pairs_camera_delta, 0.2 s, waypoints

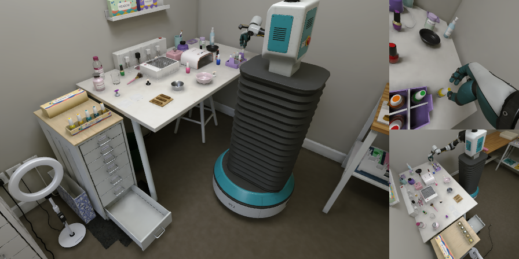R 374 -646 1801, -3 75 66, -23 -65 73, 23, tips 14 28 124, 24 66 126, 6 66 125, -10 40 66, -22 39 60. Base. Camera 1456, 1 -78 -62

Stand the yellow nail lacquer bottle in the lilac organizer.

position x=+5 y=-1 z=+5 rotation rx=-0.2 ry=+1.6 rz=+0.6 grip=+1 thumb thumb_x=+0 thumb_y=-1 thumb_z=+0 index index_x=+0 index_y=+0 index_z=+0 middle middle_x=+0 middle_y=+0 middle_z=+0 ring ring_x=+0 ring_y=+0 ring_z=+0 little little_x=+0 little_y=+0 little_z=+0 | base forward=+0 left=+0 turn_left=+0.0
